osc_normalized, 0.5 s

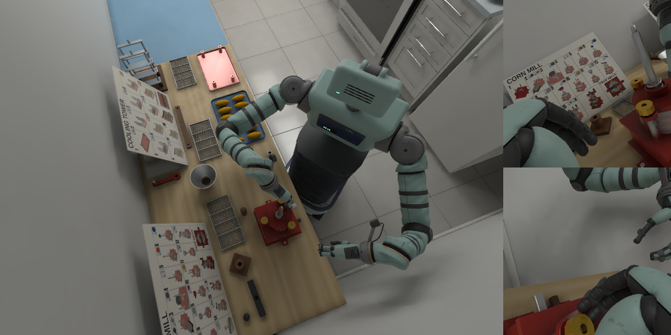R 487 -47 143, 0 0 -100, 11 99 0, 34, tips 13 16 104, 18 63 105, 3 62 105. L 549 161 181, -5 -42 -91, -75 62 -25, 32, tips 13 -17 105, 18 -62 105, 3 -61 105. Base. Camera 743 21 1047, -31 -24 -92, -55 83 -3

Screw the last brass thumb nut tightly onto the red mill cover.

[-0.013, 0.075, -0.003, -0.027, -0.158, 0.000, 0.42, 0.000, 0.000, 0.000, 0.000, 0.000, 0.000, 0.000, 0.000, 0.000, -0.001, -0.002, 0.001, 0.000, 0.000, 0.000, 0.21, 0.000, 0.000, 0.000, 0.000, 0.000, 0.000, 0.000, 0.000, 0.000, 0.000, 0.000, 0.000]
